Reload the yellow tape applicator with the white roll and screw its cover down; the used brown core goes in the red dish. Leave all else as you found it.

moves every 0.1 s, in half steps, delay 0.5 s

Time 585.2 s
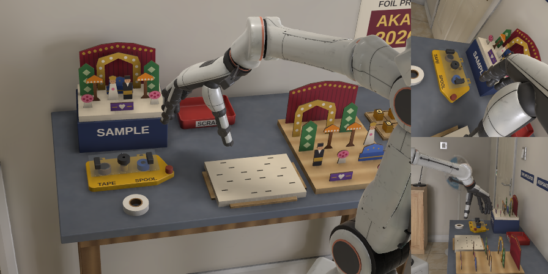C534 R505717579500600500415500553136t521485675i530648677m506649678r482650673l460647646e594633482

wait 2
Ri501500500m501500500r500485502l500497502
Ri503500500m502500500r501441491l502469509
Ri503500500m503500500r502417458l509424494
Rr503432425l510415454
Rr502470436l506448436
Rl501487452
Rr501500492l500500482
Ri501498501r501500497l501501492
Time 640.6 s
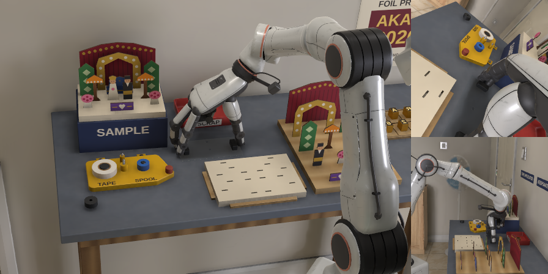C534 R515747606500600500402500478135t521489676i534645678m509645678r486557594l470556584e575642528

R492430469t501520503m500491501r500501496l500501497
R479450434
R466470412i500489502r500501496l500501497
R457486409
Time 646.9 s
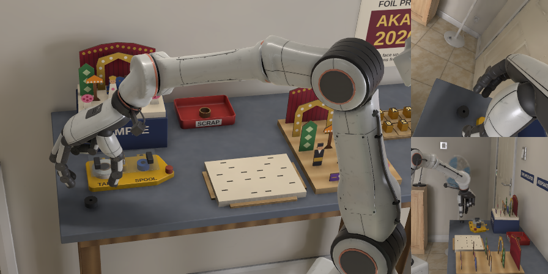C534 R448734550500600501400500505067t521519677i533606678m509609678r486557594l470555584e566636504

Rt500505500i500501500l500500501
R502502500t500504500
R502514498t500506499i499497499m500497499r500501499l501500499
R501528496t500502500i501500500m500500499r500501500l501500500
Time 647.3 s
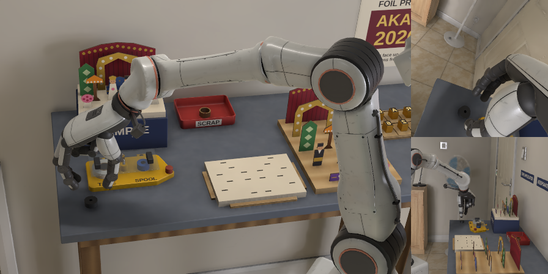C534 R448735550500600500400500505049t521529677i533599678m509600678r486557594l470555584e566636504

R503540495i500501500m500501500
R503548495
R502542498
R502528500
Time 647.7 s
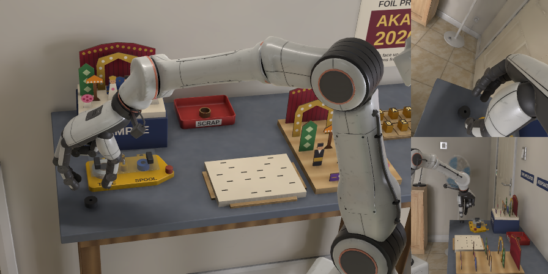C534 R448735550500600500400500505045t521532676i534599678m509599678r486557594l469555585e566636504

R502510502
hold
hold
Rt500502500i500498500m500498500
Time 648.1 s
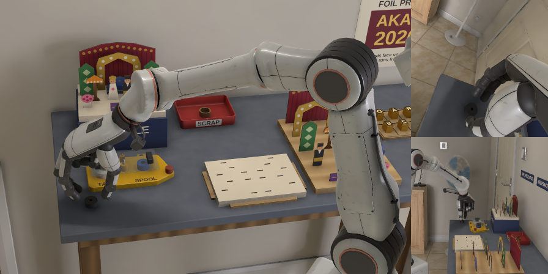C534 R448743549500600500400500505043t521534676i534599678m509599678r486557594l470555585e563637505

Rt500504500i500496500m500495500
Rt500504500
Rt500504500i500496500m500495500
Rt500503500i500496500m500495500
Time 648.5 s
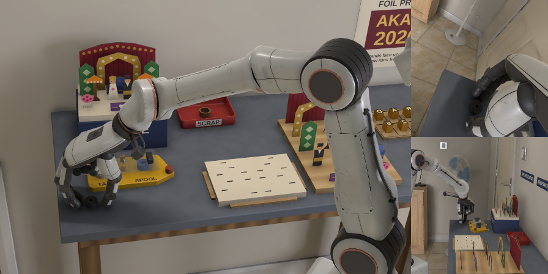C534 R448748549500600500400500505043t521534676i533599678m509599678r486557594l470555585e562638506

Rt500503500i500496500m500495500
Rt500504500i500496500m500495500
Ri500496500m500495500
Rt500504500i500496500m500495500
Rt499499500i500496500m500501500
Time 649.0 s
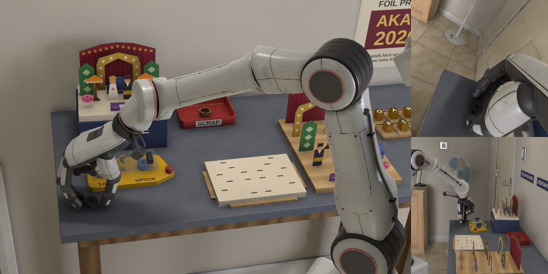C534 R448748549500600500400500505034t522539676i533595678m509594678r486557594l470555585e562638506

Ri500495500
Rt500505499i500499500m500497499r500500499l500500499
Rt501512497i499498499m500493498r500500496l500501497
Rl501500496
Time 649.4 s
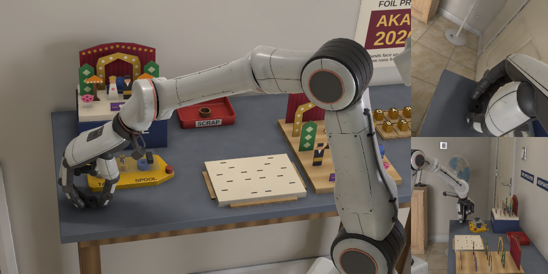C534 R448748549500600500400500505025t522542677i533589678m509588678r486557594l470555585e562638506

R502496500t501508498m500496499r500500496l501501496
R502484500t501509498i500496499m500495498r500500496l501501496
R502466500t501510498m500494498r500500496
R505442503i499495498r500501496l500501497
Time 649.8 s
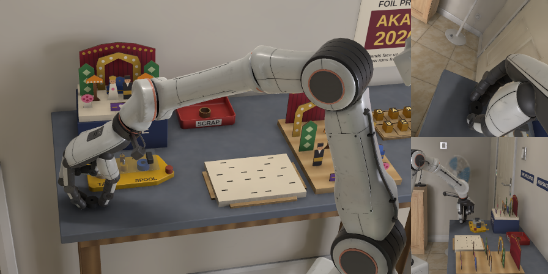C534 R448747549500600500400500505025t521541677i534586678m509587678r486557594l470555585e562638506

R508428513500502500500t501511497r500501496l500501497
R524440543500504500500t502512497m499493497r499501496l500501497
R540462571500506500500t502513497i499495499r499501496l500501497
R549482588498508500500t502515496i499493498m499492496l500501497
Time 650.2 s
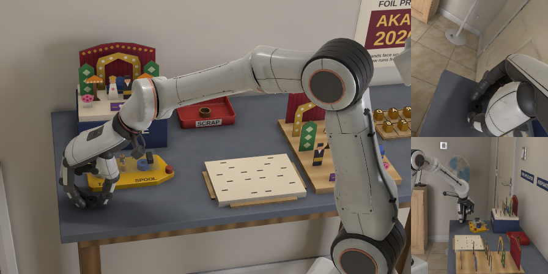C534 R448746549500600500400500505022t521543676i533587678m509587678r486557588l470556579e562638506

R549494590500506500500m500492497r500502498l500501498
R546504586500506498500t501514496r500502498
R540508571500506498500
R526516545
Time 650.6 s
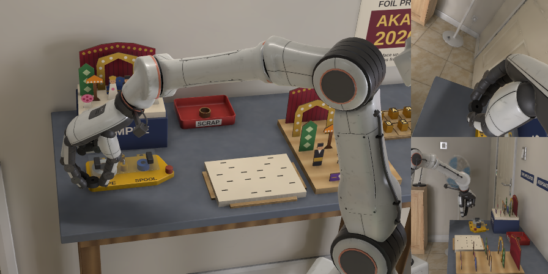C534 R450734553500600501400500506022t522544676i533587678m509586678r486558583l470558575e567636504

R511518521502502500500
R503514504
R502504500
hold
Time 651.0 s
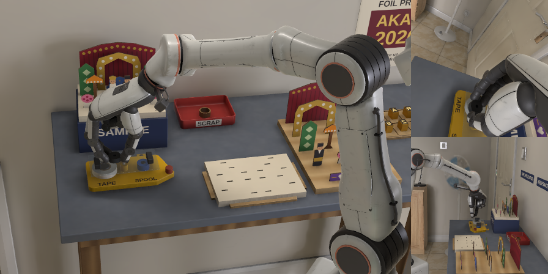C534 R460732572499600500401499511021t522544676i534587678m509586678r486560580l469559573e568637508

hold
hold
hold
R500500500
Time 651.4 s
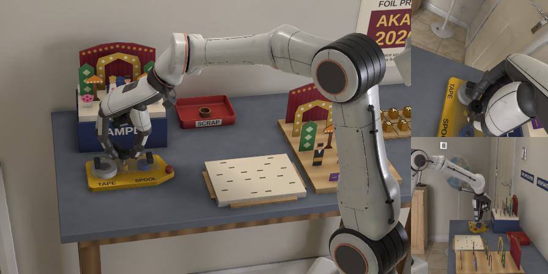C534 R464735579500600500401500513021t522544676i534587678m509586678r486560580l469559572e567637511

R498504502
R500508502
R502508500
R502508500
R500510500500504500500
R502506498500518500500
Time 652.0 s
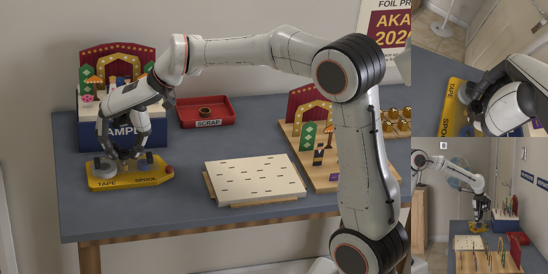C534 R464736579500600500401500513021t522544676i534587678m509586678r486560580l469559572e567637511

R502500498500532500500
R502502498500538500500
R502502498502538500500
R504500497502538500500
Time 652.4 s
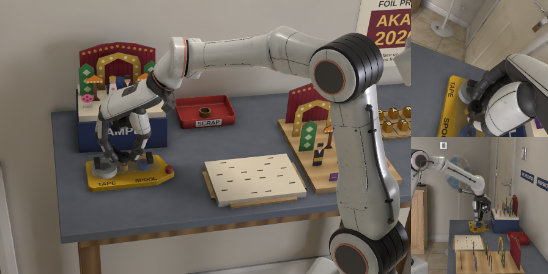C534 R463738579500600500401500514021t522544676i534587678m509586678r486560580l469559572e567638512

R504502497502538500500
R502502498500538500500
R502502498500538498500
R502502498500538498500
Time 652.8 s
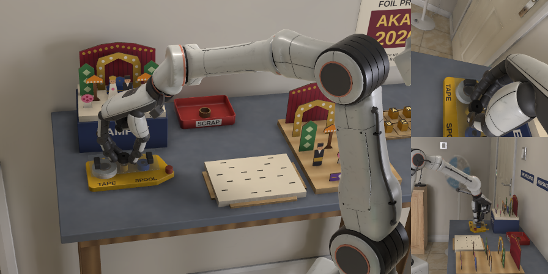C534 R463738579500600499407500536021t522544676i533587677m509585678r486560580l469559572e568637509

R502502498502538500500
R502502498502542498500
R502502498500546498500
R502500500500550500500
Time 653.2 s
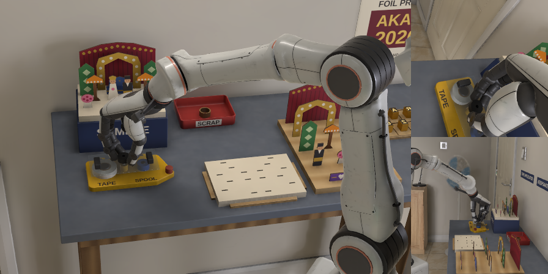C534 R463738579499600499421500561021t521544676i534587678m509586678r486560580l469559572e570636505

R502500500502550500500
R502500498502548498500
R502500498502536498500
hold
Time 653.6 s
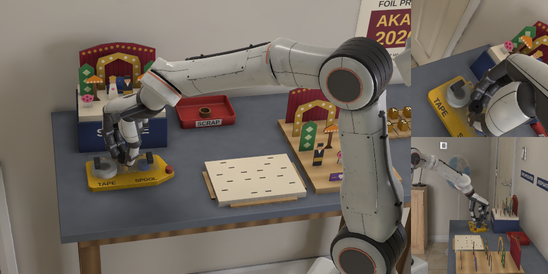C534 R463738579500600500443500582021t521544676i534587678m509586678r486560580l469559572e569636503

R502500500500504498500
R502500500
Rt502513497r499501499
Rt501506498i499497499m500496498r500501500
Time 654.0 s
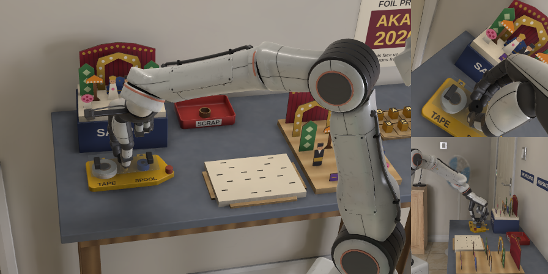C534 R463738579499600500475500597021t521544676i534587678m509586678r486560580l469559572e564637503

R502498500t500499500i500501500m500500501r500499500
R523498489m500501500r500499500
R557498476t500499500i500502500m500502500
R551500501t500498500m500502499
